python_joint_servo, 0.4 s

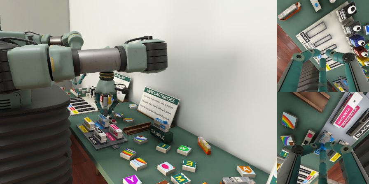R joints 96 16 -97 114 -117 97 67, 400 -2 73, 1 4 -100, -100 -2 -1, 12, tips 0 -15 146, 12 7 146, -12 7 146. L joints 101 73 -92 118 -123 117 5, 396 382 129, 0 0 -100, 100 -2 0, 17, tips 0 16 147, 14 -8 147, -14 -9 146. Torso joints 267. Base. Camera 42 -746 390, 56 79 -26, 82 -56 5
right.servo_j([1.674, 0.279, -1.696, 1.982, -2.046, 1.688, 1.166])
right.gripper.move(0.012)
right.move_thumb(0.000, -0.015, 0.146)
right.move_index(0.012, 0.007, 0.146)
right.move_middle(-0.012, 0.007, 0.146)
left.servo_j([1.766, 1.269, -1.614, 2.054, -2.145, 2.049, 0.085])
left.gripper.move(0.017)
left.move_thumb(0.000, 0.016, 0.147)
left.move_index(0.014, -0.008, 0.147)
left.move_middle(-0.014, -0.009, 0.146)
torso.move(0.267)
base.move(0.000, 0.000, 0.000)

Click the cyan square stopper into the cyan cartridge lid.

right.servo_j([1.673, 0.306, -1.697, 2.017, -2.046, 1.689, 1.171])
right.gripper.move(0.000)
right.move_thumb(0.000, -0.013, 0.145)
right.move_index(0.009, 0.005, 0.144)
right.move_middle(-0.010, 0.006, 0.145)
left.move_index(0.014, -0.009, 0.146)
